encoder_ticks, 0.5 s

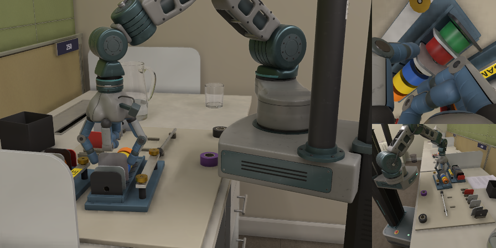R joints 62 -119 42 83 1 54 32, 393 237 103, 1 0 -100, 91 40 2, 65, tips 0 -41 158, -17 0 123, 0 43 158, 22 0 94. Torso joints 569. Base. Camera -241 1024 480, 47 -84 -29, -87 -48 -1
2756,693,2530,2990,2059,2665,2415,65,0,-41,158,-17,0,123,0,43,158,22,0,94,569,0,0,2048

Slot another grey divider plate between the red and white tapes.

2723,720,2529,3021,2059,2636,2421,50,0,-34,156,-25,0,110,0,30,155,23,0,98,569,0,0,2048
